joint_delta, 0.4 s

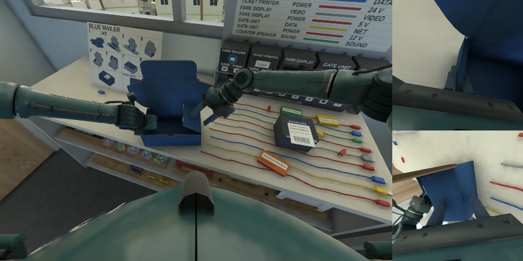R joints 87 29 -106 80 127 -45 30, 520 -15 837, -2 65 -76, 1 -76 -65, 56. L joints 94 40 -126 106 40 -52 93, 533 197 780, 57 2 -82, 2 -100 -1, 9. Torso joints 334. Base. Head 0 50. Camera 107 0 1257, 64 0 -77, 0 -100 0

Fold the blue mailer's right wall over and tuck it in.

R605393385505397494677494 L504501502503503501499491 T497 B500500500
